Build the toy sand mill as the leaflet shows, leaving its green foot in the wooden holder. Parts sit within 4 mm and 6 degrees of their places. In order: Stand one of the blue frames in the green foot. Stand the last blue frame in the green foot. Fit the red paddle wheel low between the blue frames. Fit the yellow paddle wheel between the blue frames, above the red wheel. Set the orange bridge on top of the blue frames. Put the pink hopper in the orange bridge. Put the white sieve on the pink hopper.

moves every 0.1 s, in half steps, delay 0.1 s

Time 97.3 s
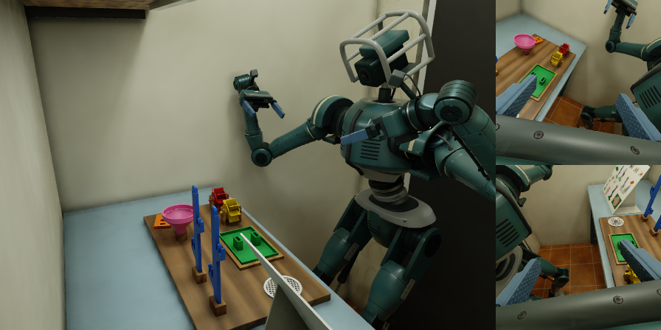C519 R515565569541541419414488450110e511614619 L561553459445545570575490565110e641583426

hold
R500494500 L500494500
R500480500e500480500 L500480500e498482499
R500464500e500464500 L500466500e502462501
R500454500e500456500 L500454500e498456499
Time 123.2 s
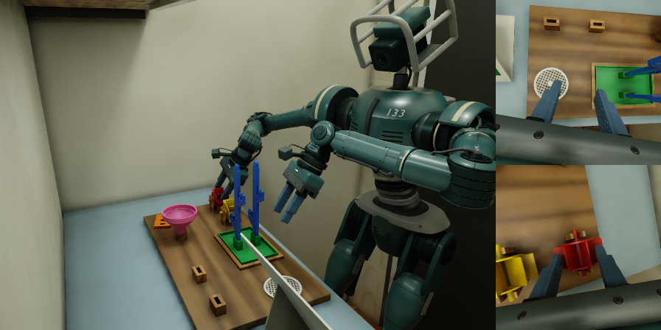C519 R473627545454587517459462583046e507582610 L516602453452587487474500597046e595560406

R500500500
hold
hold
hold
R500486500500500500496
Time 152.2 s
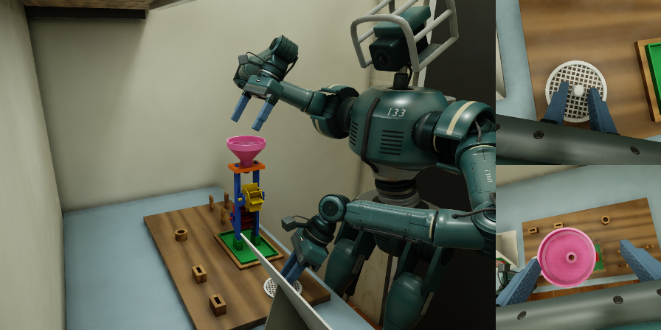C519 R490555494453585475452500588110e497532578 L518640438450586495491501600019e610584404

R407494540501502498500
R408494541501502498500
R408494541 L502502501
R412494539500502500500
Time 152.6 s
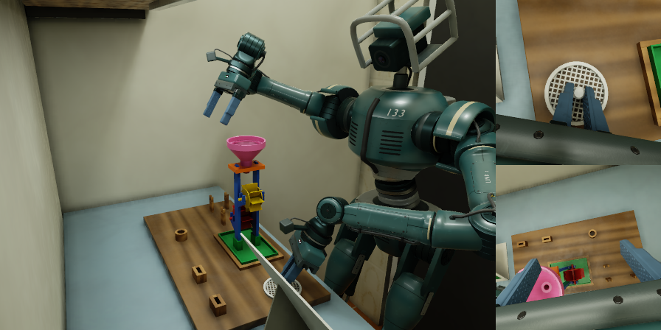C519 R472554502455586476453500588110e497536584 L518640438450586495491501600014e610584404

R422494533500504500500
R444496525 L500502500
R463498515
R482498508
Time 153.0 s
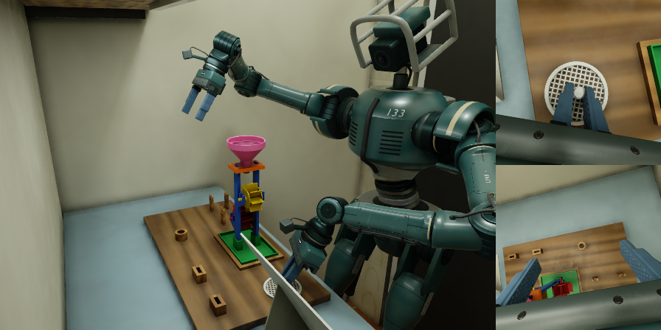C519 R456553509455586476454500589110e497539588 L518640438450586495491501600014e610584404

hold
hold
hold
L500484500
L500460500e497476493
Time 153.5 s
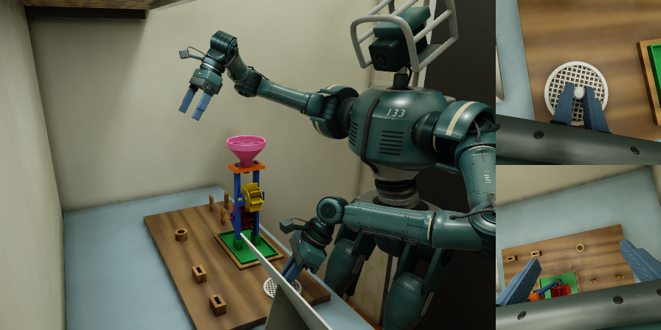C519 R456553509454586476454500589110e497539588 L518640438450586495491501600014e610584404

L497430505500496500500e491464492
L494412510500492500500e481462496
L493400512500490500500e475458499
L495398513500488500500e471452502
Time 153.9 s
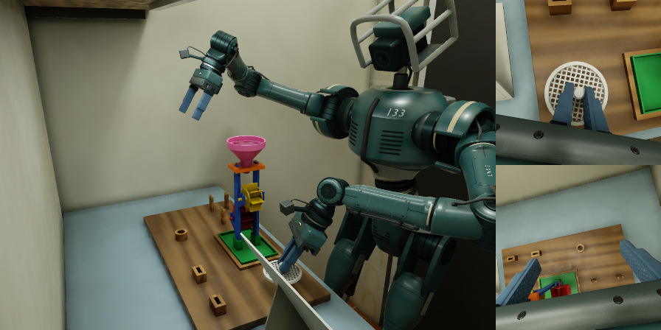C519 R456553509454586476454500589110e497539588 L517624440450586493487500599014e607576403

L494394515500488500500
L492394514500490500500
L492396514500490500500
L493394512500488500500
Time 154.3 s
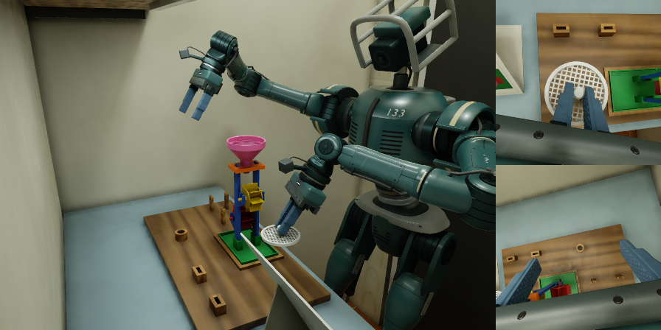C519 R456553509454586476454500589110e497539588 L515600443450586489479500598014e600565404

L495394513500488500500
L494396515500490500500
L492398514498490499500
L490396517500488500500
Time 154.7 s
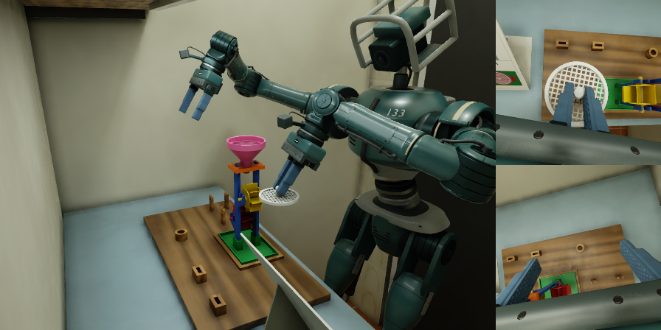C519 R456553509454586476454500589110e497538588 L514580445451586486472500596014e595556407

L486402531500488500500
L480414546500488500500
L469436568500490500500e449438563
L460462583500490500500e451436571
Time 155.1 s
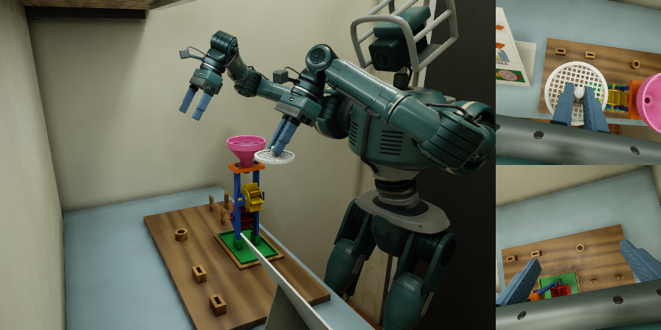C519 R456553509454586476454500589110e497538588 L511559452453586482463500593014e586542415

L457486593500492500500e450450577
L457500593500494500500
L459506589499494502500
L462508580501494503500
